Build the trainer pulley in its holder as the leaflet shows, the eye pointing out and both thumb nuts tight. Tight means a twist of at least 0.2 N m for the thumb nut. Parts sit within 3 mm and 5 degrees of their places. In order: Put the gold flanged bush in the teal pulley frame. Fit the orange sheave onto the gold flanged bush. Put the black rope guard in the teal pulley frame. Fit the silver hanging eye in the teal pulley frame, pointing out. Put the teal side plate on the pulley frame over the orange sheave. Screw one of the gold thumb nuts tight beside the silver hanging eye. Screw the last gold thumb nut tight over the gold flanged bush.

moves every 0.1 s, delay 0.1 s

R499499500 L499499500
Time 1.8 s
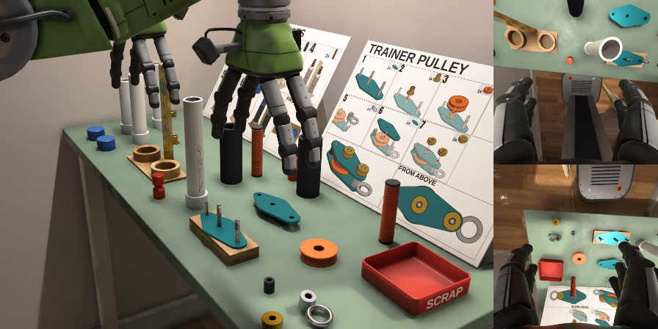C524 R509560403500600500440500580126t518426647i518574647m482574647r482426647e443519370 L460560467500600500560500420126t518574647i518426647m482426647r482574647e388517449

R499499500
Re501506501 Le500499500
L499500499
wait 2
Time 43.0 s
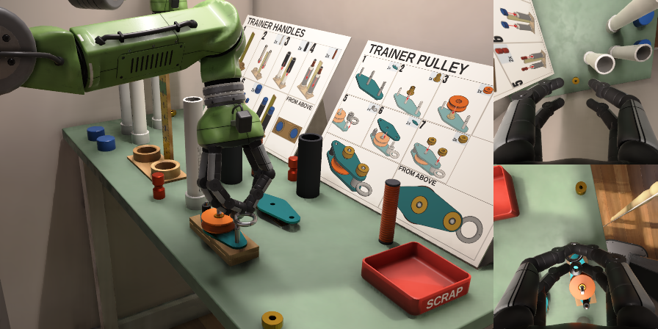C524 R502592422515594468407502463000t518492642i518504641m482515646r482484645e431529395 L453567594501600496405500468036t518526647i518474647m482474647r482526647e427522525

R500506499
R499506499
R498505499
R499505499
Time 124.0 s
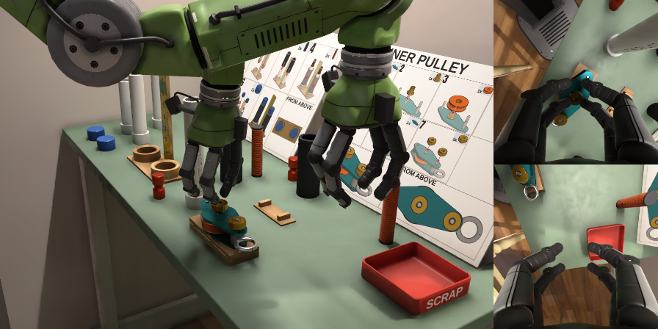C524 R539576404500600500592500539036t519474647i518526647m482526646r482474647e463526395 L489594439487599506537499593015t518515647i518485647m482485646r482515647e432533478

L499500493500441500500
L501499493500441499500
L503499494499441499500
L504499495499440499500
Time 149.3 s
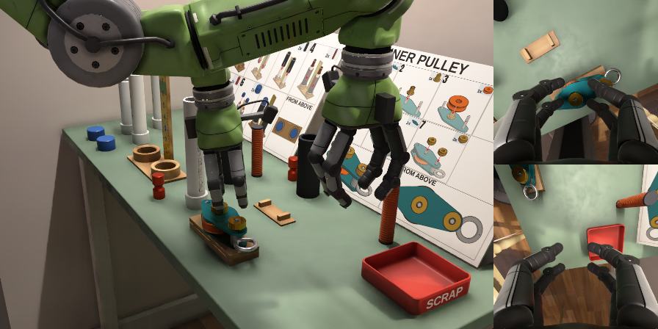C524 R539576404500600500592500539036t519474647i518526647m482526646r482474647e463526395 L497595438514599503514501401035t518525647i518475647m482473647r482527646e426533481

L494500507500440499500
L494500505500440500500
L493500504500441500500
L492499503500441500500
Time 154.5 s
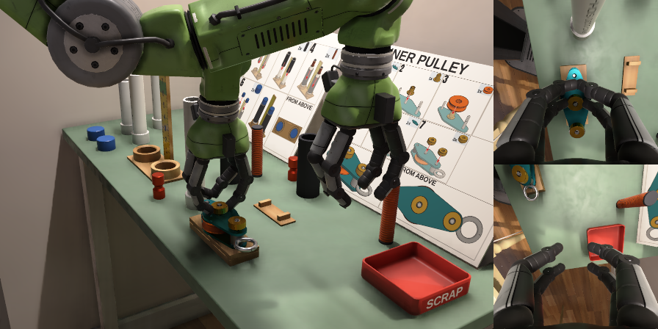C524 R539576404500600500592500539036t519474647i518526647m482526646r482474647e463526395 L491599442494599512589500545000t518507643i518497642m482482646r482518646e431534478

Lt500518504i500477505m500491500r500509500
Lm500491500r500509500
L499499501m500496500r500504500
Lt500501500m500499500
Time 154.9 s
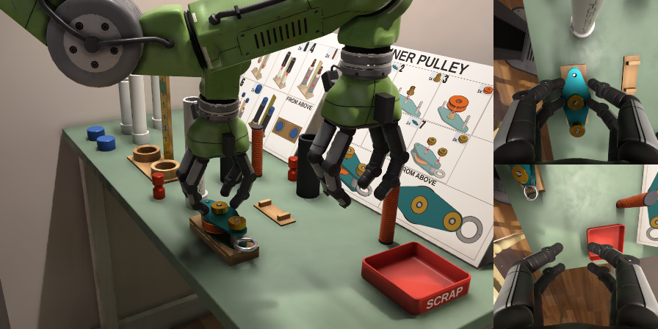C524 R539575404500600500592500539036t519474647i518526647m482526646r482474647e463526395 L491599441494599512589500545035t518526647i518475646m482473646r482527646e431534478

Lr500499500
Lm500501500
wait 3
L499499501
hold
L499500501
L499500501
hold
L498499499500487500500
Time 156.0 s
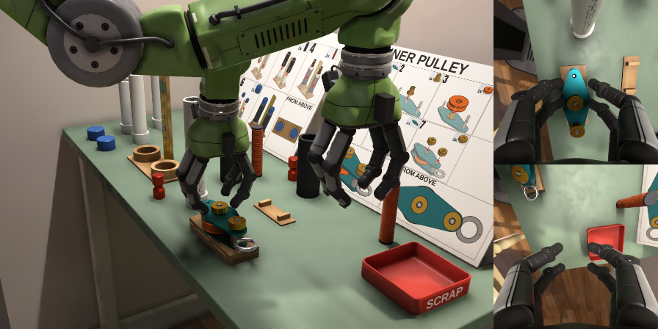C524 R539576404500600500592500539036t519474647i518526647m482526646r482474647e463526395 L491599442494599512589500545037t518526647i518474647m482474646r482527646e431534478

L496500497500463500500
L495500497500458500500
L497499498500475500500
hold
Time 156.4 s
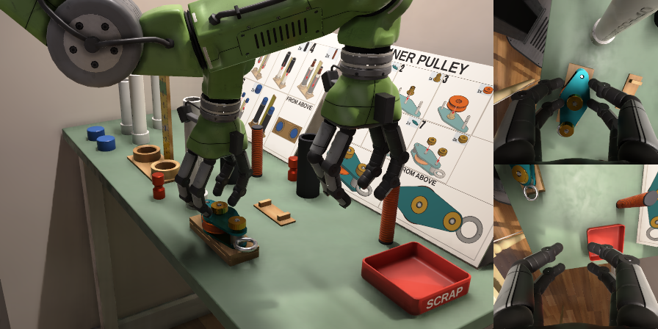C524 R539576404500600500592500539036t519474647i518526647m482526646r482474647e463526395 L490599441490599509566500575037t518526647i518474647m482474646r482527646e432534478

hold
hold
hold
L499500500t500494500i500506500m500505500r500495500
L499501499500501500500t500489500i500511500m500510500r500490500
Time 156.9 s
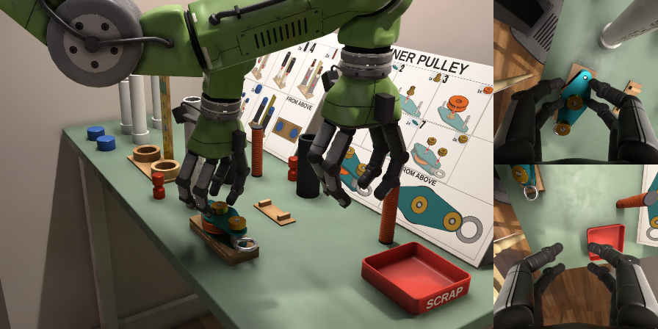C524 R539575404500600500592500539036t519474647i518526647m482526646r482474647e463526395 L490599441489599509561500579036t518526647i518474647m482474646r482526646e432534478

Lt500488500i500512500m500511500r500489500
Li500511500m500511500r500489500
L499499500t500495500i500505500m500499500r500501500
Lt500497499i500504498m500505498r500494498
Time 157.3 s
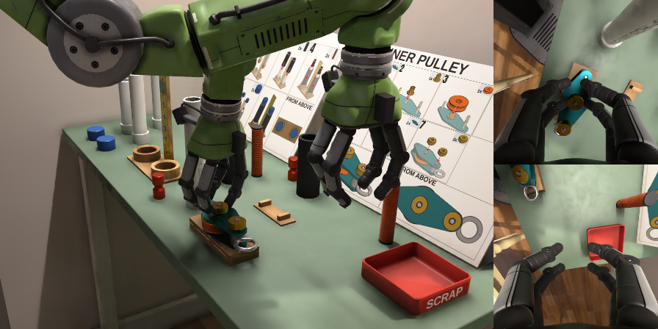C524 R539575404500600500592500539036t519474647i518526647m482526646r482474647e463526395 L490599440489599509562500578011t518513647i518487647m482481647r482520648e432534477

Lt500488494i500518491m500521491r500478491
Lt500477487i500532480m500537480r500462480
Lt500472481i500538471m500547468r500452467
Lt500475483i500533474
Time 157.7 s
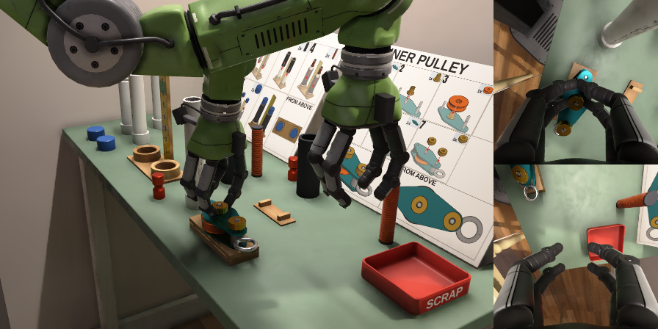C524 R539576404500600500592500539036t519474647i518526647m482526646r482474647e463526395 L490599440489599509562500578000t518506643i518497642m482483646r482518646e432534477

Li500533475
Lr500453468
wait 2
L500499501500508499500
L500499501500515499500
L501499502500519500500
L500499502500520500500
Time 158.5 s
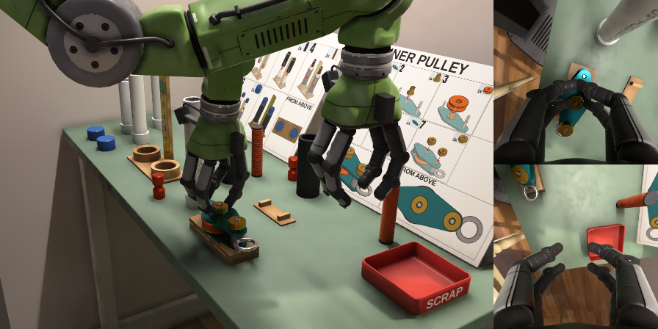C524 R539576404500600500592500539036t519474647i518526647m482526646r482474647e463526395 L490599440490599510569500572000t518506643i518497642m482483646r482518646e432534477

L500500503500520500500
L500500503500519500500
L499500504500519500500
L499500504500518500500
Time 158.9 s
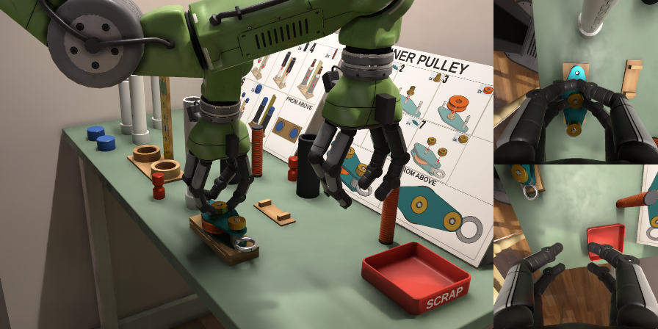C524 R539576404500600500592500539036t519474647i518526647m482526646r482474647e463526395 L491599440493599512586500551000t518506643i518497642m482484646r482517646e432534477

L498500506500512500500r500456469
L497500506m500543469r500457470
hold
hold
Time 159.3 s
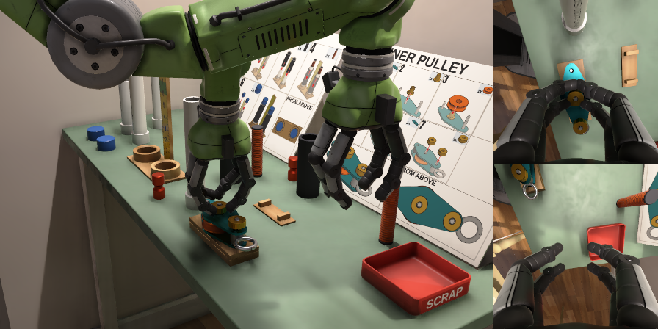C524 R539576403500600500592500539036t519474647i518526647m482526646r482474647e463526395 L492599440496599512594500535000t518506643i518497642m482485646r482515645e431534477

hold
L496500506
L496499506t500481488i500526481m500537476r500463476
Lt500498497i500506496m500517491r500483491
L496499506t500516503i500483504m500495500r500505500
Lt500519504i500477505m500489501r500511501
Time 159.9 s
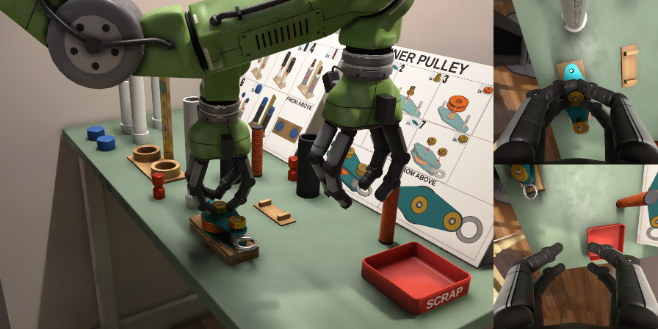C524 R539576403500600500592500539036t519474647i518526647m482526646r482474647e463526395 L492599440496599512594500535000t518507643i518496642m482485646r482516646e431534477

Li500479505m500488501r500511501
Lt500508501r500510501
Lm500497500r500503500
hold
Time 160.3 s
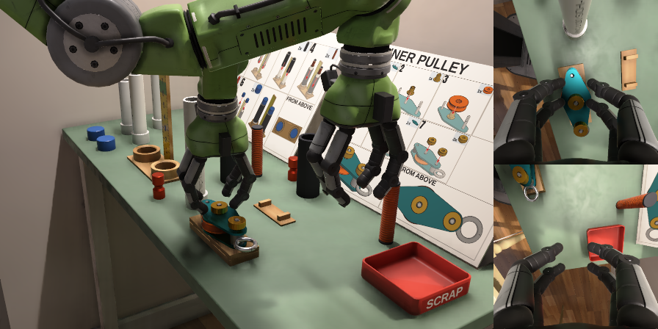C524 R539575404500600500592500540036t519474647i518526647m482526646r482474647e463526396 L491598442496599513594500535032t518525647i518476647m482474647r482526646e431534478

Lm500501500r500498500
Lm500501500
Lm500501500
L499494501
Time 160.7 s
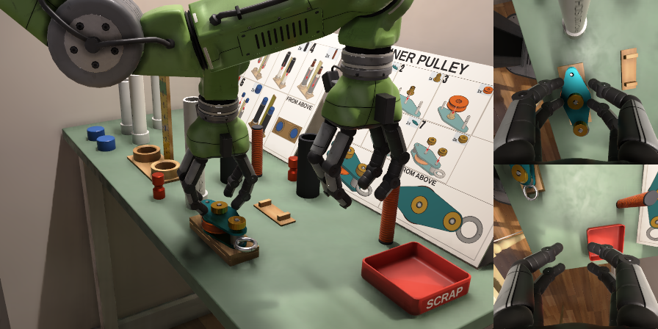C524 R539576404500600500592500539036t519474647i518526647m482526646r482474647e463526395 L491599441495599513594500535036t518526647i518474647m482473647r482527647e431534478

L499484501
L499472502499500500500
L498460503497500499500
L497456505494500498500
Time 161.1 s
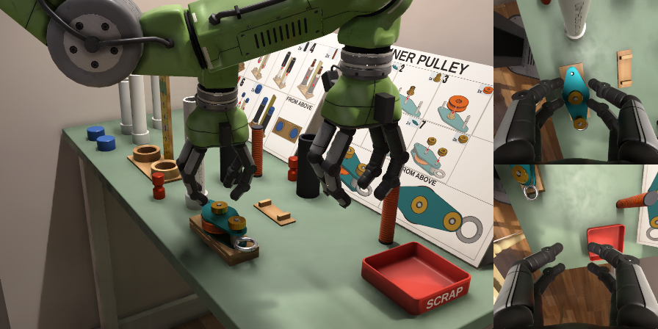C524 R539576404500600500592500539036t519474647i518526647m482526646r482474647e463526395 L491593442496599512594500535036t518526647i518474647m482473647r482526647e431533478

L497459506493500498500
L497468506493500498500
L498478504495500499500
L499488502497500499500
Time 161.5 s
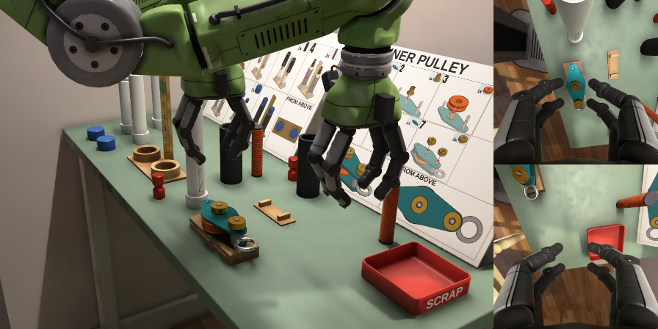C524 R539575404500600500592500539036t519474647i518526647m482526646r482474647e463526395 L491576443499600503594500535036t518526647i518474647m482474647r482526647e427531481

hold
L499498500
hold
hold
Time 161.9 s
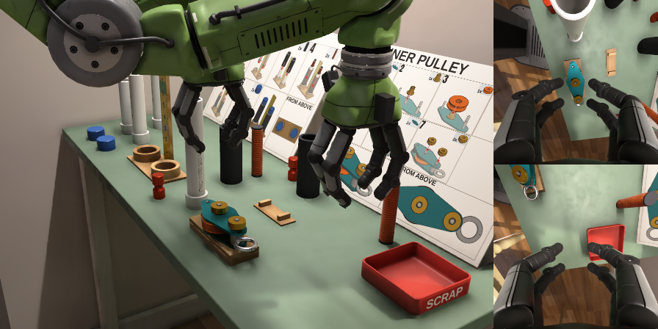C524 R539576404500600500592500539036t519474647i518526647m482526646r482474647e464526395 L491573444500600500594500535036t518526647i518474647m482474647r482526647e427531482

L499500501
hold
hold
hold
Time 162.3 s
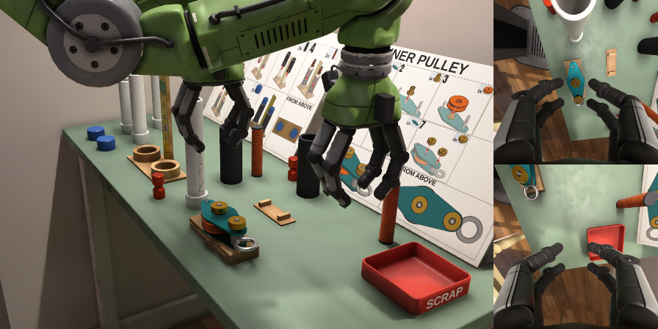C524 R539575404500600500592500539036t519474647i518526647m482526646r482474647e463526395 L491573444500600500594500535036t518526647i518474647m482474647r482526647e427531482

hold
hold
hold
hold
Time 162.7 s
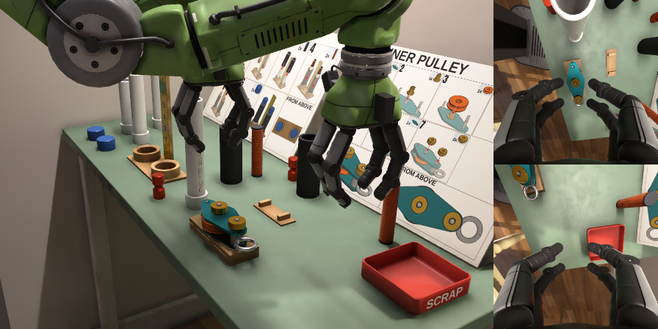C524 R539576404500600500592500539036t519474647i518526647m482526646r482474647e463526395 L491573444500600500594500535036t518526647i518474647m482474647r482526647e427531482

done
